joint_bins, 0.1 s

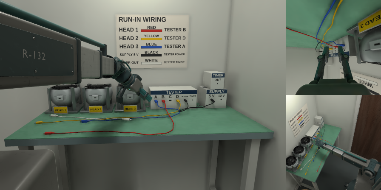R joints 13 83 121 121 -39 -51 58, 829 -289 97, 43 -60 -67, 81 58 0, 27. Torso joints 591. Base. Camera -69 -225 313, 97 -5 -22, -5 -100 -1

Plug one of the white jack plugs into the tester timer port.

124 128 130 130 122 116 144 72 128 128 128 128
